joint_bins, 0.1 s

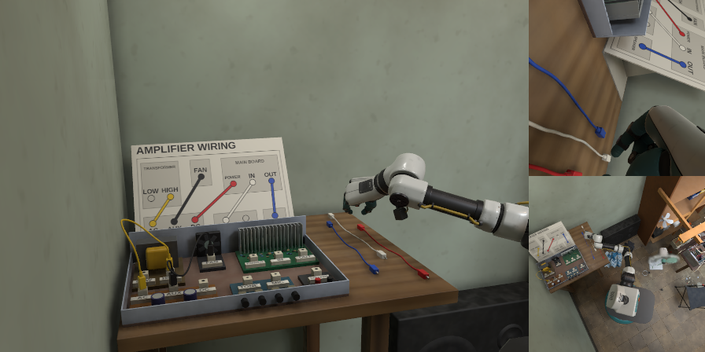R joints 21 61 100 31 -55 -22, 564 -593 65, 28 -68 -68, 93 36 2, 11, tips 15 28 124, 15 66 126, 6 44 74, -10 41 66, -21 39 60. Torso joints 188. Base. Camera 212 558 440, 48 -85 -22, -87 -49 -2

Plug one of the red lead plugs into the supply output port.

121 133 127 128 135 133 29 128 128 128 128 128 128 128 128 128 128 128 128 128 128 128 128 128 128 128
